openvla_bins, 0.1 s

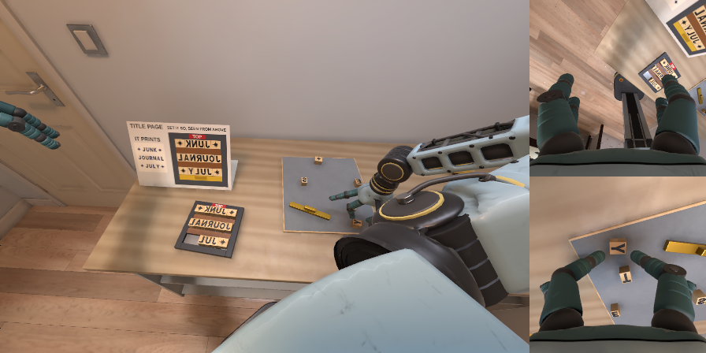R 305 114 608, 0 64 77, -96 -21 18, 32, tips 19 -24 131, 19 24 131, -19 94 113, -19 -94 113. L -438 -41 319, 0 64 77, 81 -45 38, 112, tips 19 66 131, 19 -66 131, -19 -66 131, -19 66 131. Base. Head -36 50. Camera 601, 0 -64 -77

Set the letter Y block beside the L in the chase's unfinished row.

127 128 128 128 128 128 73 128 128 128 128 128 128 128 128 128 128 128 128 128 128 128 128 128 128 255 128 128 128 128 128 128 128 128 128 128 128 128 128 128 128 128 128
